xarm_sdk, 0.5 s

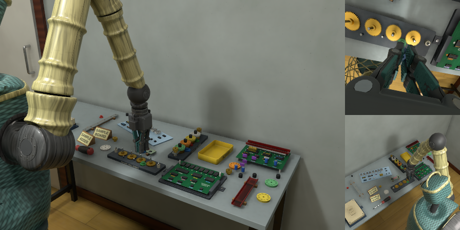R 495 -261 100, 1 -1 -100, -15 -99 1, 7. Base. Camera -483 -908 715, 82 43 -38, 46 -89 0
arm.set_servo_cartesian([495.3, -261.1, 99.8, 179.4, -0.4, -8.5])
arm.set_gripper_position(50)
base.move(0.0, 0.0, 0.0)

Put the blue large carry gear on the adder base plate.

arm.set_servo_cartesian([508.9, -160.5, 86.7, 180.0, -0.7, -6.7])
arm.set_gripper_position(0)
base.move(0.2, 0.0, 0.0)
